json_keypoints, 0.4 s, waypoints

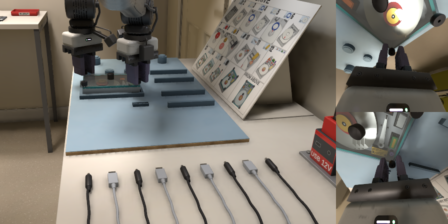R 58 22 58, 0 0 -100, 75 66 0, 22. L -97 81 58, 0 0 -100, -66 -76 0, 22. Base. Camera 144 -859 347, 0 92 -40, 100 2 3
{"right": {"points": [57.4, 21.9, 178.0, 42.1, 8.4, 57.9, 73.3, 36.1, 58.1]}, "left": {"points": [-96.2, 81.5, 177.6, -110.3, 65.6, 57.7, -83.1, 96.9, 57.5]}, "base": [0.0, 0.0, 0.000]}

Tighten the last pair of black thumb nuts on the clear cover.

{"right": {"points": [58.7, 21.2, 177.9, 59.2, 0.3, 57.9, 57.4, 42.0, 57.9]}, "left": {"points": [-96.1, 81.5, 177.3, -92.3, 60.4, 57.4, -100.4, 101.2, 57.2]}, "base": [0.0, -0.1, 0.000]}
